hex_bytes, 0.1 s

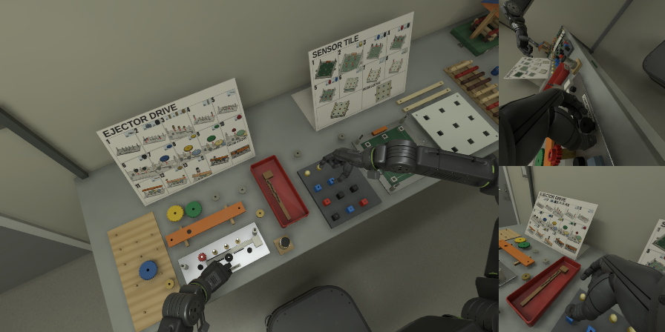R 235 778 328, -40 87 -30, -61 0 79, 31, tips 13 10 105, 12 70 105, 5 37 62, -8 34 55, -18 33 50. L -94 909 52, -14 97 20, -81 0 -59, 34, tips 12 -16 105, 20 -63 105, 6 -63 105, -8 -33 55, -18 -33 50. Base. Camera 940, 0 91 41, 100 0 0

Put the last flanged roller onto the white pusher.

8008008008008008009AB800800800800800800800800800800800800800800800800800800800800800CFB8007C080080084D80080084D800800800800800800800800800800
